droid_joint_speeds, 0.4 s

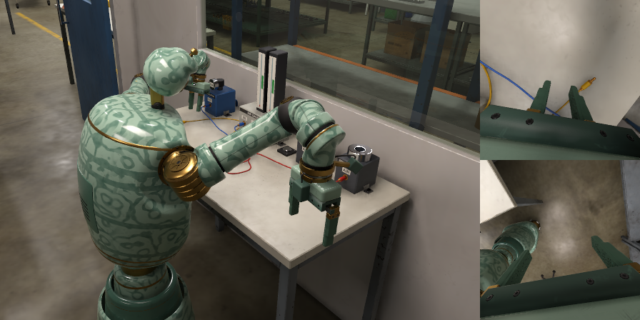R joints 129 9 64 102 13 128 13, 236 -568 294, 0 0 -100, 0 -100 0, 110. L joints 86 71 -61 67 143 -147 -99, 459 566 99, -19 -9 -98, -44 90 0, 34. Torso joints 248. Base. Camera -274 -1166 875, 43 76 -49, 88 -48 2

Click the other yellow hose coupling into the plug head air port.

[-0.01, 0.00, 0.00, 0.01, 0.01, 0.00, 0.00, 0.00, 0.21, -0.07, -0.38, -0.43, -0.02, -0.33, -1.12, 0.69, 0.002, 0.000, 0.000, 0.000]
